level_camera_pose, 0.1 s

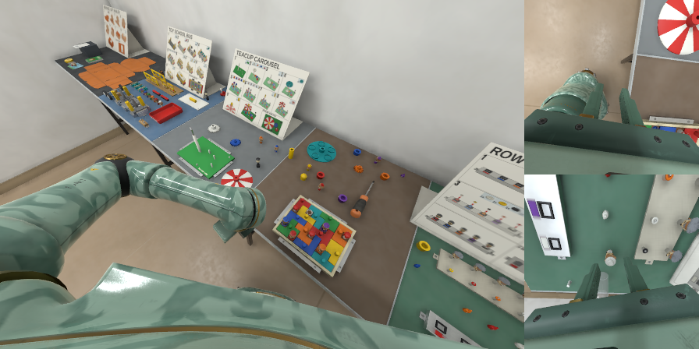R 675 526 -110, 12 99 -4, 37 0 93, 40. L -80 501 186, -20 96 19, 72 1 70, 28. Base. Camera 584, 0 80 60, 100 0 0
R669632222512599496537500593040 L480625297480596519572501570028 B500500500

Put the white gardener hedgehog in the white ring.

R669633222513599500509499600040
